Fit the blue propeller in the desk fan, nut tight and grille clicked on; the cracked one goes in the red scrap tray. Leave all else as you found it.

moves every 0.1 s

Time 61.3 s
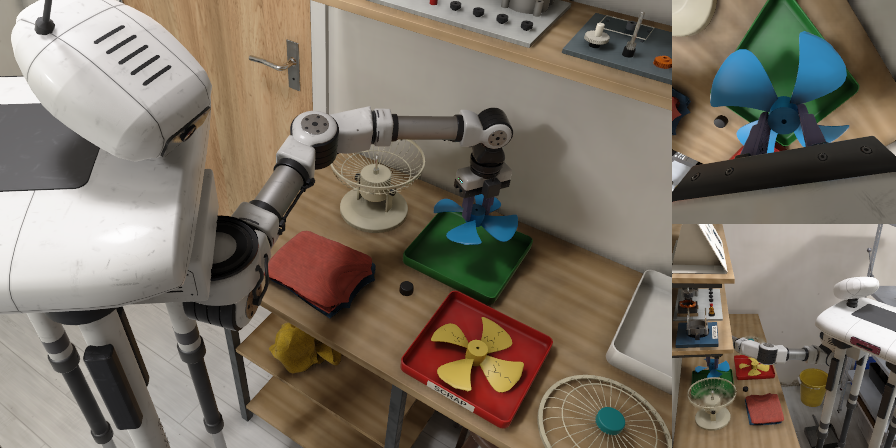C544 R579733505500600500593500536038e490672490

R489446508
R479458516
R469472523500500500500
R460487529
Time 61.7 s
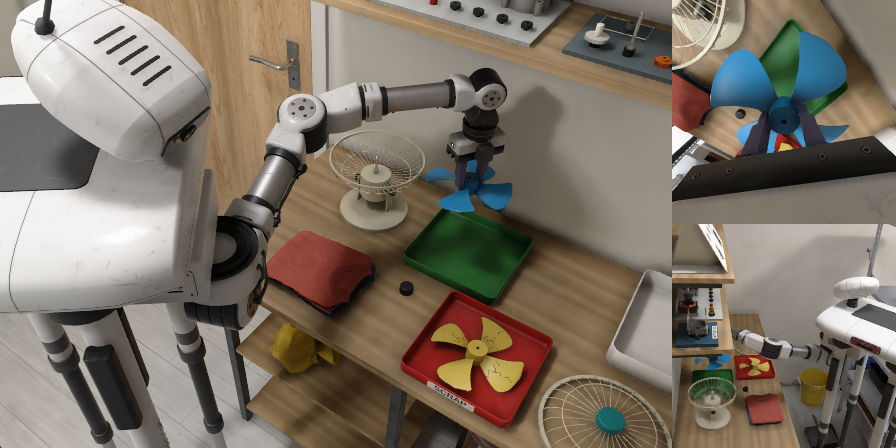C544 R571715511500600500593500536038e483664490

R455495533
R453500535
R453500535
R453500535
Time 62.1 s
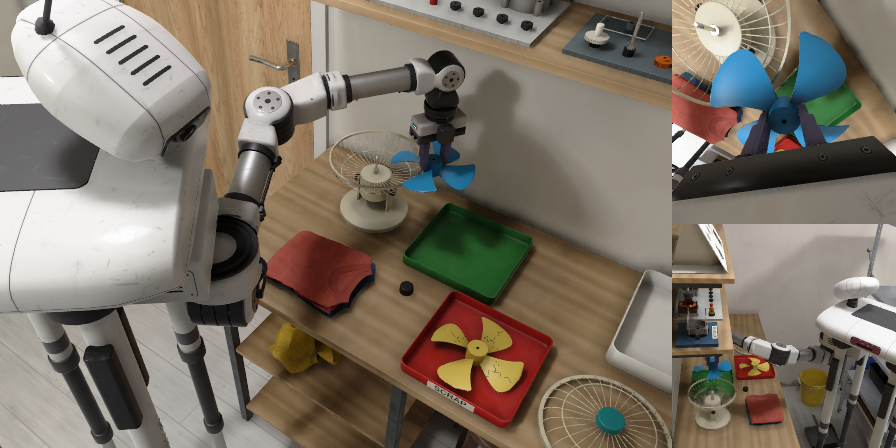C544 R554714523500600500593500536038e467663494

R453500535
R453500535
R454500534
R461500529501500500500
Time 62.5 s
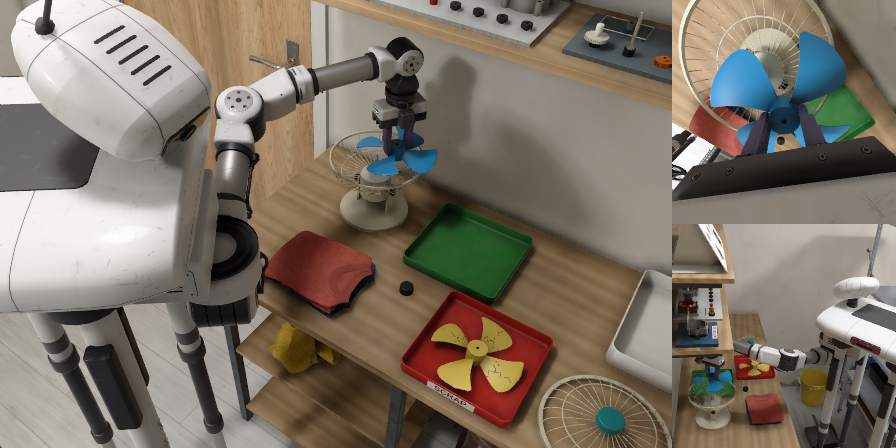C544 R532714538500600499593500536038e454663495

R470500522
R484500512
R494500505
hold
